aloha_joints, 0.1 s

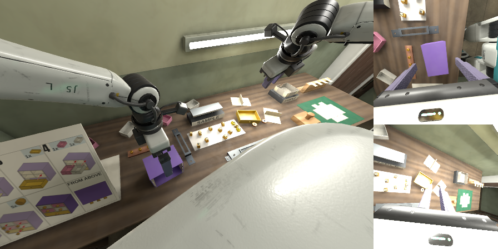R joints 38 119 -37 127 -104 77 -147, 334 -576 274, 26 -50 -82, -21 -86 46, 24. L joints 123 -10 -122 95 -53 55 -11, 353 -77 146, 0 0 -100, -100 7 0, 128. Torso joints 387. Base. Camera 135 -42 552, 54 -36 -76, -55 -84 0
[2.152, -0.173, -2.137, 1.665, -0.927, 0.956, -0.192, 1.00, 0.665, 2.070, -0.645, 2.219, -1.822, 1.336, -2.558, 0.19, 0.387, 0.000, 0.000, 0.000]

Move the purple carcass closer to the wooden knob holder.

[2.134, -0.183, -2.154, 1.665, -0.943, 0.931, -0.174, 1.00, 0.631, 2.026, -0.788, 2.172, -2.045, 1.224, -2.393, 0.19, 0.387, 0.000, 0.000, 0.000]
